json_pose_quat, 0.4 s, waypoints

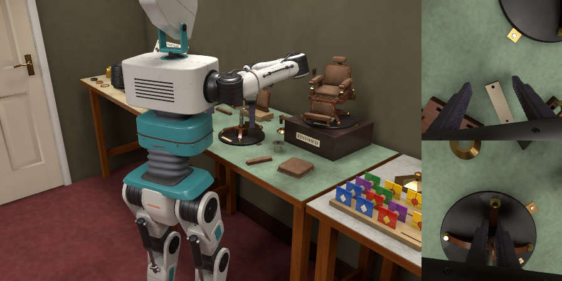R 479 -130 63, 1 -1 -100, -94 -35 0, 13. L 537 128 58, 0 0 -100, -93 -36 0, 76. Base. Camera -1134 -848 753, 79 46 -40, 49 -87 -4
{"right": {"position": [0.479, -0.130, 0.063], "rotation": [0.003, 0.821, -0.571, 0.008], "gripper": 0.013}, "left": {"position": [0.537, 0.128, 0.058], "rotation": [0.000, -0.824, 0.567, 0.000], "gripper": 0.076}, "base": [0.000, 0.000, 0.000]}

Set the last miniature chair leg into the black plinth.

{"right": {"position": [0.479, -0.131, 0.057], "rotation": [0.004, 0.821, -0.571, 0.008], "gripper": 0.000}, "left": {"rotation": [0.001, -0.824, 0.567, -0.001]}}
